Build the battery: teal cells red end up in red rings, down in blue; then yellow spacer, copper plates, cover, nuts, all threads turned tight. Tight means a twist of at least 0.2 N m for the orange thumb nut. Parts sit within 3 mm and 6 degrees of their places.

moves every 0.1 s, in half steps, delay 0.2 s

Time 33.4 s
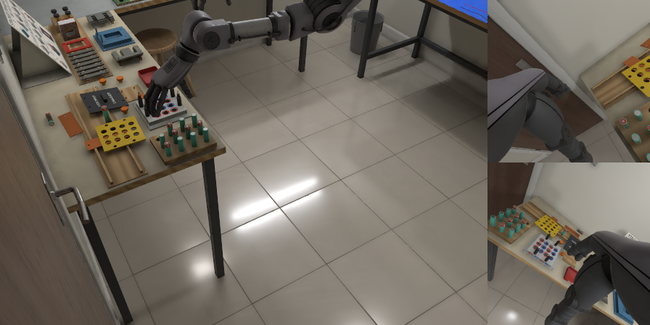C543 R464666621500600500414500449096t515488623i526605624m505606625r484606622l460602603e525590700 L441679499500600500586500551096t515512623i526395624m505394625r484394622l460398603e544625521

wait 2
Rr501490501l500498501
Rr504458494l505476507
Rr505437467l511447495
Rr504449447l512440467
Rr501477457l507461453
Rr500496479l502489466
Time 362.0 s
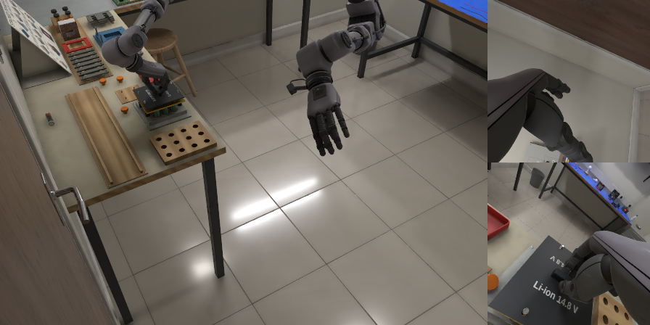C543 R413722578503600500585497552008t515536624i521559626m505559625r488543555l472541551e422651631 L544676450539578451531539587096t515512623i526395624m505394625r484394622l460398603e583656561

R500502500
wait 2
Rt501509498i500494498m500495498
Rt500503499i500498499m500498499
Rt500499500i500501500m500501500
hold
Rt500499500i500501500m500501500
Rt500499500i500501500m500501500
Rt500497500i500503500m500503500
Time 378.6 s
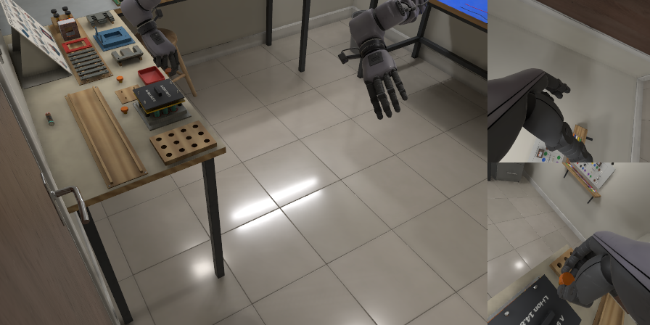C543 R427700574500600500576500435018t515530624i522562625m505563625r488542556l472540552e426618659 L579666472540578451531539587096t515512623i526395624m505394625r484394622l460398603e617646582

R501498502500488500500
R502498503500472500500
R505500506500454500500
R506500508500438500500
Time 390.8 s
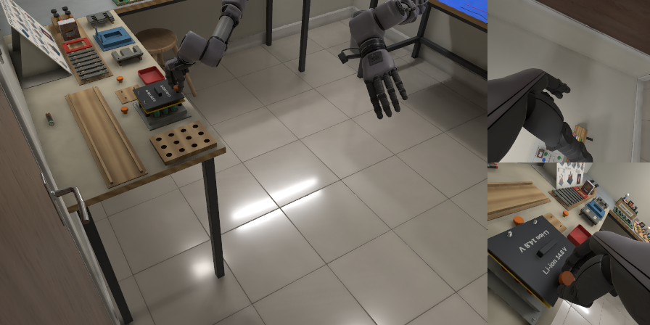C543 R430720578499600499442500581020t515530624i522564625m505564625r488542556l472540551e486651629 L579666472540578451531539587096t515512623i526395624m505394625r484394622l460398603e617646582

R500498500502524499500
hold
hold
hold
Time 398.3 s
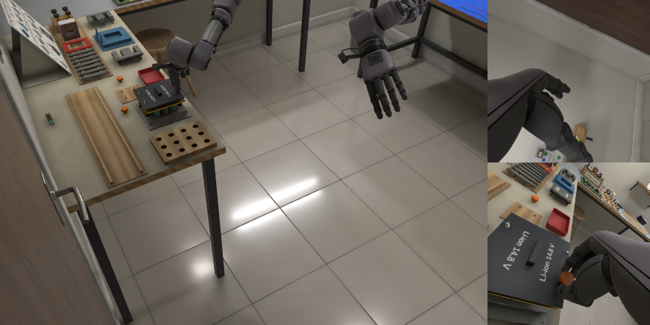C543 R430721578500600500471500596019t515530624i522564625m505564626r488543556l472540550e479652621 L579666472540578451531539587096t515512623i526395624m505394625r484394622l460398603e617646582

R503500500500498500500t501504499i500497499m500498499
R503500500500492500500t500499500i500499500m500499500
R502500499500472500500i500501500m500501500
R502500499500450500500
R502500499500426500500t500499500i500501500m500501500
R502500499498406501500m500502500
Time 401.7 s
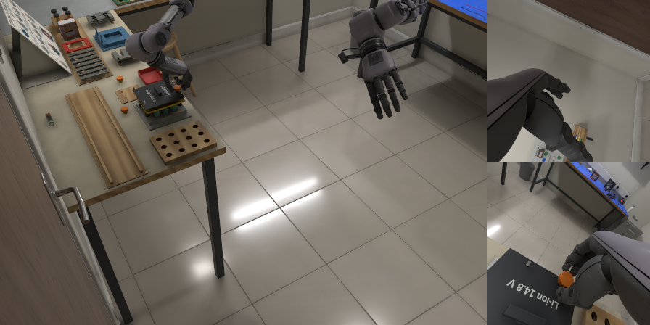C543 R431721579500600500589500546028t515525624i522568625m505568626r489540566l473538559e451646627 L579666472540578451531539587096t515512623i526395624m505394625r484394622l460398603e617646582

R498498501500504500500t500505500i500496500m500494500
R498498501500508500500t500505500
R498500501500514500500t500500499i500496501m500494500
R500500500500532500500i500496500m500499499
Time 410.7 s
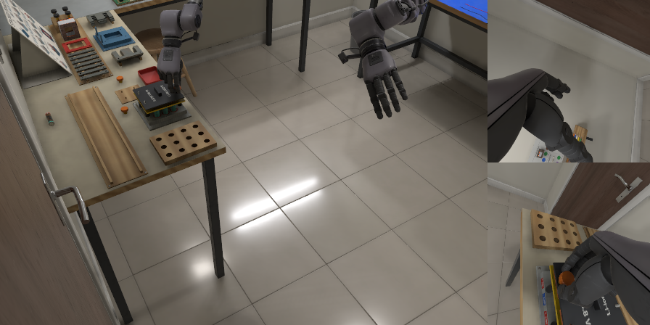C543 R431721579501600500473500404020t515530624i522565625m505564625r488541557l473538553e470636667 L579666472540578451531539587096t515512623i526395624m505394625r484394622l460398603e617646582

R502500499501594502500
R502500499500606503500
R500500500500612503500
R500500500501618502500
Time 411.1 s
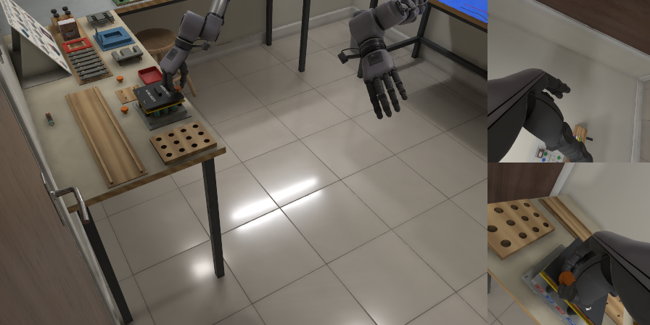C543 R431721579501600500423501437020t515530624i522565625m505564625r488542556l472539551e482641662 L579666472540578451531539587096t515512623i526395624m505394625r484394622l460398603e617646582

R500500500501620502500
R500500500503616500500
R500500500503618500500
R500500500503616500500
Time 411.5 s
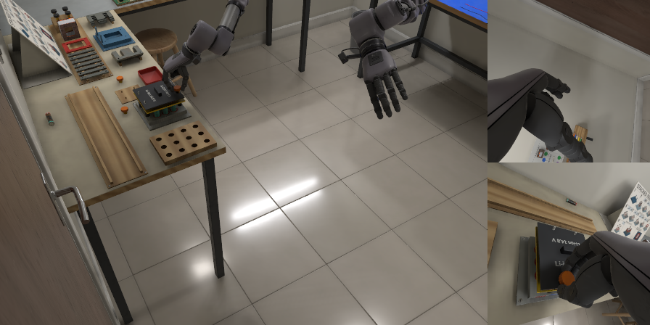C543 R431721578500600499401500517019t515530624i522564625m505564625r488542556l472539551e491647644 L579666471540578451531539587096t515512623i526395624m505394625r484394622l460398603e617646582

R500498500502608499500
R500498500502586499500
R500498500503554498500
R500498500503526498500
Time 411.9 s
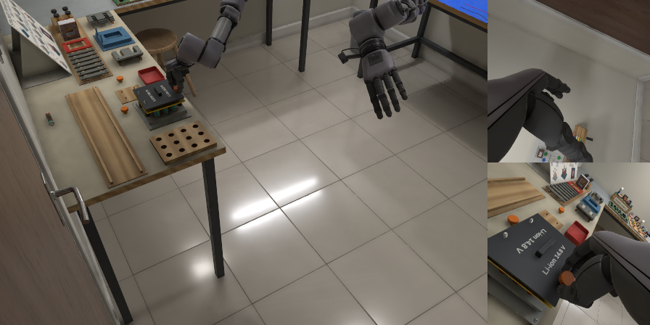C543 R430721578499600498448501585019t515530624i522564625m505564625r488542556l472539551e484652625 L579666471540578451531539587096t515512623i526395624m505394625r484394622l460398603e617646582

R500498500502508499500
hold
hold
hold
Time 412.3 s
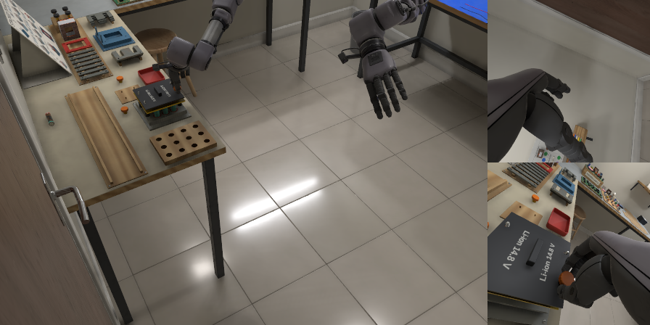C543 R430721578500600500471500596020t515530624i522564625m505564625r488542556l472539551e479652621 L579666472540578451531539587096t515512623i526395624m505394625r484394622l460398603e617646582

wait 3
R501498502500498500500t501504499i500498499m500498499l500501500
R501498502500492500500t500501500i500499500m500499500l500501500
R500498500500472500500t500499500i500501500m500501500l500499500
R500498500500450500500l500499500
R501500502500424500500t500499500i500501500m500502500
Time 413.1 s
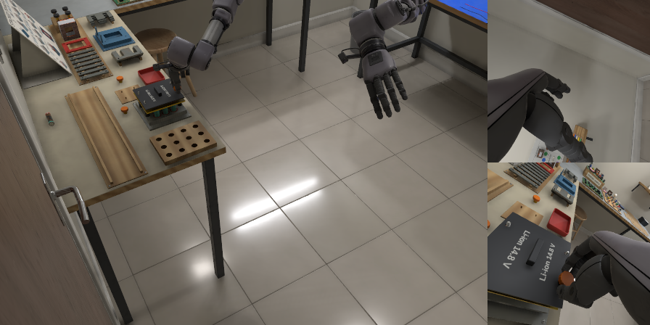C543 R430721579500600500468500595020t515529624i522564625m505564625r488542556l472540551e480652621 L579666472540578451531539587096t515512623i526395624m505394625r484394622l460398603e617646582

R501500502498404501500t500499500i500501500
R501500502498396501500t500498500i500502500m500502500
R501500502500396503500
R503500500498392501500t500499500
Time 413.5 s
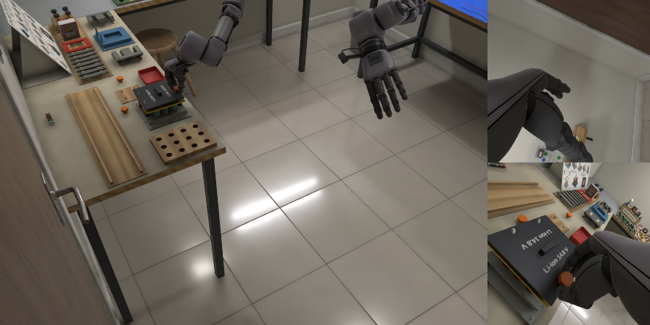C543 R431721579501600500418501557024t515527624i522566625m505566625r488542556l473539551e490650636 L579666472540578451531539587096t515512623i526395624m505394625r484394622l460398603e617646582

R503500500498392501500m500501500r500499504l500499503
R500500503498394501500r500499505l500499505
R500500503499394498500r500499505l500499506
R501500502499398498500r500499505l500500505
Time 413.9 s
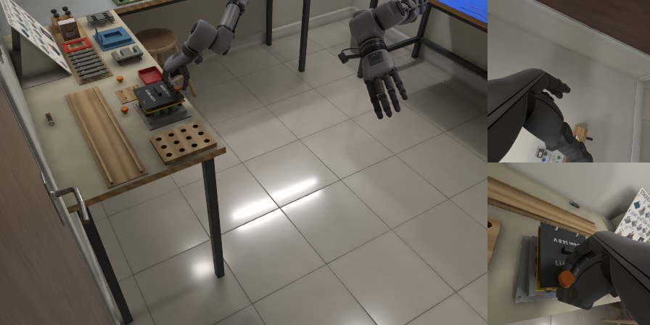C543 R431721579500600501400500491027t515526624i522568625m505567625r488542557l473539551e491646650 L579666472540578451531539587096t515512623i526395624m505394625r484394622l460398603e617646582

R500498500497400500500r500499504l500500503
R498498501497406500500
R497500502499410498500
R498500501499408498500r500500501
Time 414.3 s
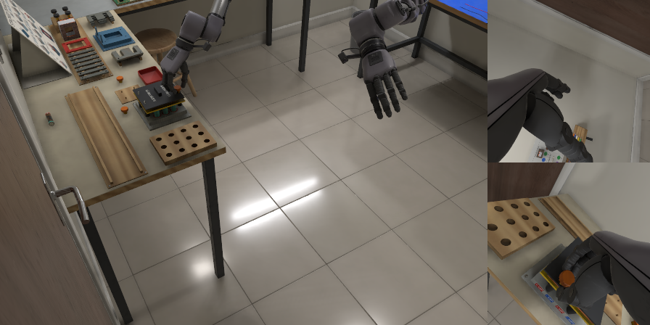C543 R431721579499600501442500418027t515526624i522568625m505568625r489540564l473538558e476638666 L579666472540578451531539587096t515512623i526395624m505394625r484394622l460398603e617646582

R498498501500410497500
R498498501500408497500
R499498498500400497500
R499498498500396497500
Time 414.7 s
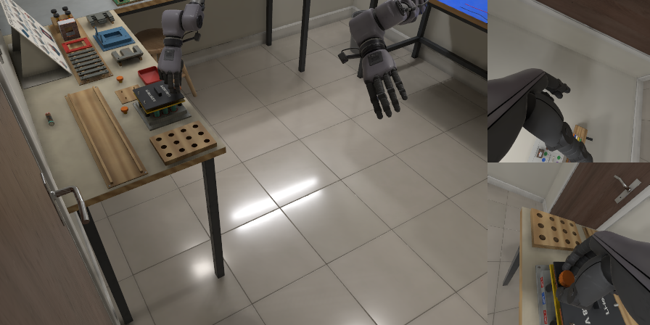C543 R431721580498600500507501400027t515526624i522568625m505568625r489540565l473538558e454632667 L579666472540578451531539587096t515512623i526395624m505394625r484394622l460398603e617646582

R499498498502394496500
R499498498502390496500
R499498498500392497500l500500501
R499498498500392497500r500500501
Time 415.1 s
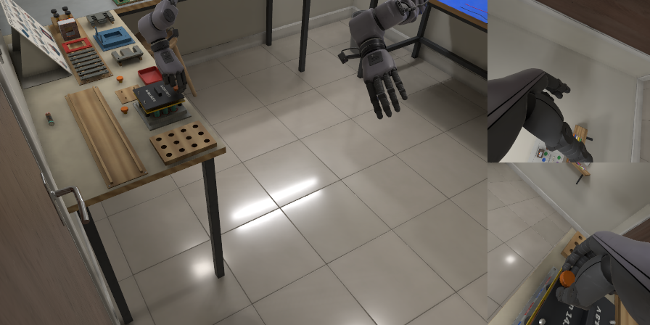C543 R430721579498600500575501434027t515526624i522568625m505568625r489540565l473538558e441633654 L579666472540578451531539587096t515512623i526395624m505394625r484394622l460398603e617646582

R499498498503394498500
R499498498504400499500
R500498497504414499500
R502498499504436499500
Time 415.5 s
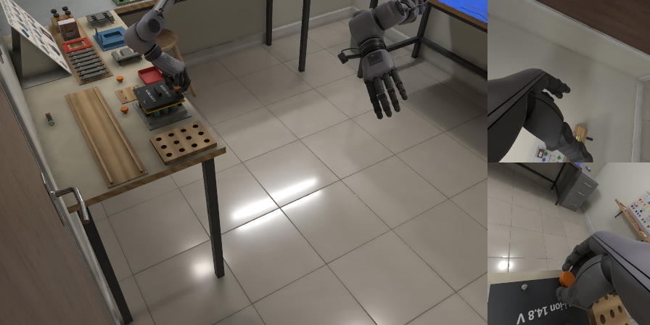C543 R430721579499600498600501509027t515526624i522568625m505568625r489540566l473538559e446642635 L579666472540578451531539587096t515512623i526395624m505394625r484394622l460398603e617646582

R500498500503464500500
hold
hold
hold
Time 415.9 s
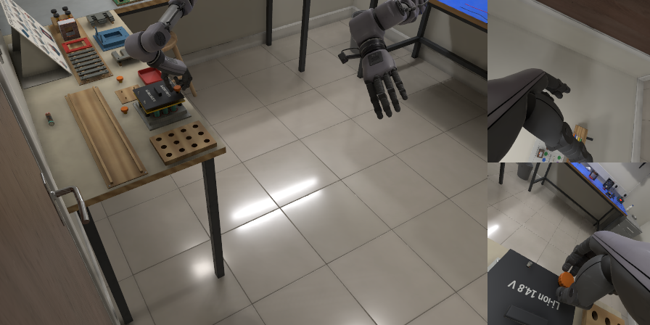C543 R430721579500600499589500546027t515526624i522568625m505568625r489540566l473538559e450646628 L579666472540578451531539587096t515512623i526395624m505394625r484394622l460398603e617646582

R502500499
hold
R500502500
hold
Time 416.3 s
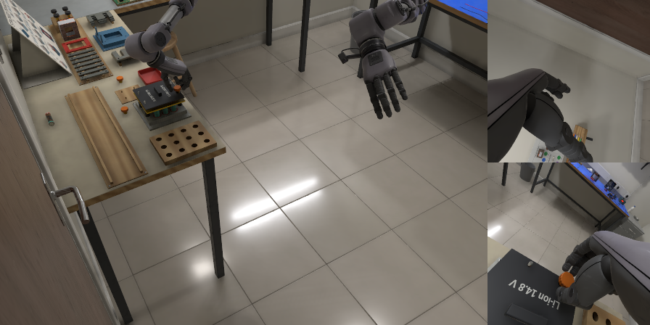C543 R430721579500600500589500546027t515526624i522568625m505568625r489540566l473538559e451646627 L579666472540578451531539587096t515512623i526395624m505394625r484394622l460398603e617646582

hold
hold
R502500499500502500500t500503500i500496500m500496500
R502500499500504500500t500504500i500495500m500495500
R500500500500508500500t500504500i500495500m500495500
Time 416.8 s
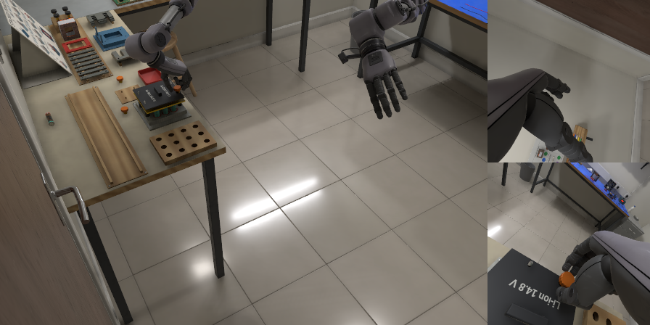C543 R430721579500600500589500546027t515526624i522568625m505568625r489540566l473538559e451646627 L579666472540578451531539587096t515512623i526395624m505394625r484394622l460398603e617646582

R498500501500514500500t500499500i500495500m500495500
R498500501500532500500t500501500i500499500m500499500
R498500501500552500500t501506499i500497499m500497499r500500499l500500499
R498500501498580501500t501512497i500496498m500496497r500500497l500500497
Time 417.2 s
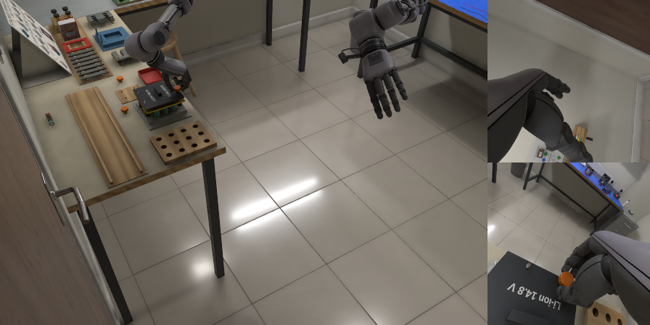C543 R431721579500600500593500537021t515527624i522563626m505563626r489540566l473538559e450645628 L579666472540578451531539587096t515512623i526395624m505394625r484394622l460398603e617646582

R500500500498606501500t501512497i500495498m500494497
R501500502499614498500r500500497
R501500502497616500500r500500497l500500498
R501500502497616500500l500500498
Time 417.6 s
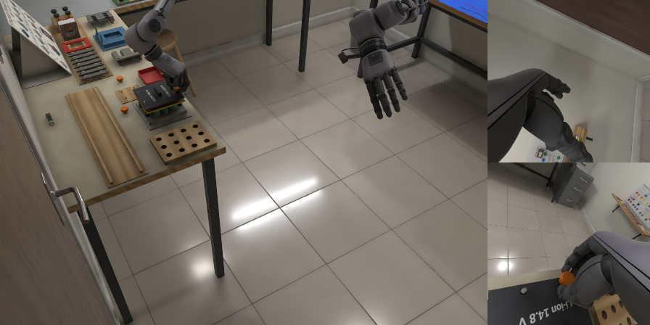C543 R431721579499600501596501473019t514530624i522563625m505564625r489540563l473538557e443639642 L579666472540578451531539587096t515512623i526395624m505394625r484394622l460398603e617646582

R501500502497616500500t502510498r500500497l500500498
R501500502497610500500l500501498
R501500502498600501500r500501497l500501498
R501500502498596501500
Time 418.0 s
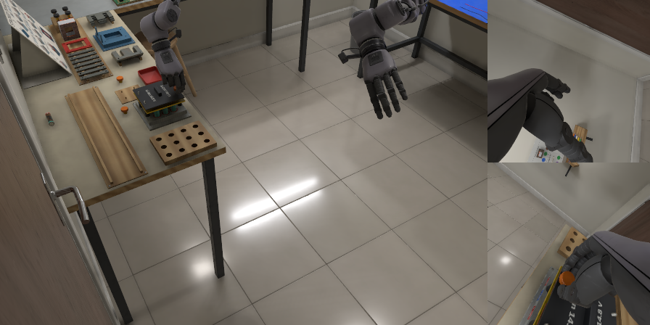C543 R431721579500600501542501409019t515530624i522564625m505564625r489540560l473538554e444631661 L579666472540578451531539587096t515512623i526395624m505394625r484394622l460398603e617646582

R501500502497592502500t502509497i499493498r500501498l500501498
R501500502500590503500
R503500500501590502500r500501498
R502500499500590503500
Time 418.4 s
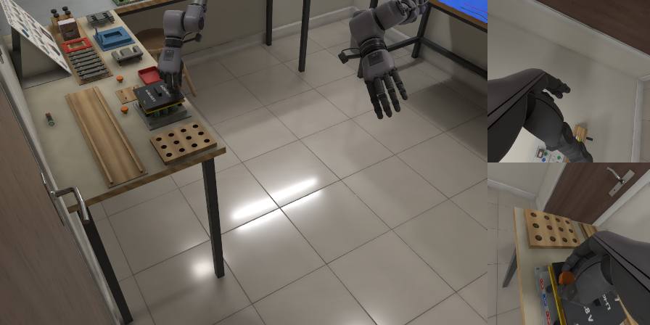C543 R431721579501600500472500404019t515531624i522564625m505564625r488541557l472539552e464635668 L579666471540578451531539587096t515512623i526395624m505394625r484394622l460398603e617646582

R503500500500594503500
R500500500501604502500
R500500500501612502500
R500500500501618502500
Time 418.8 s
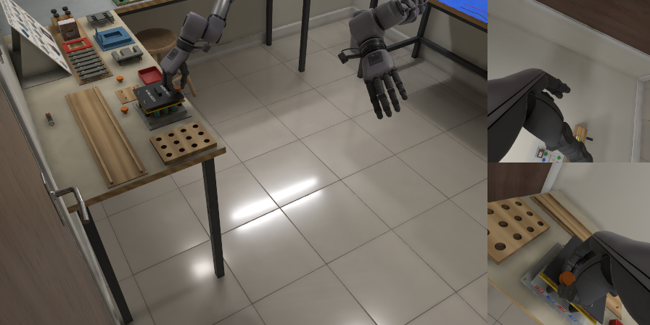C543 R431721579501600500417501444019t515530624i522564625m505564625r488542556l472540551e482641662 L579666472540578451531539587096t515512623i526395624m505394625r484394622l460398603e617646582

R500500500501618502500
R501500502503616500500
R500500503503616500500
R502500503502616499500i500496499m500492497r500501500l500501499
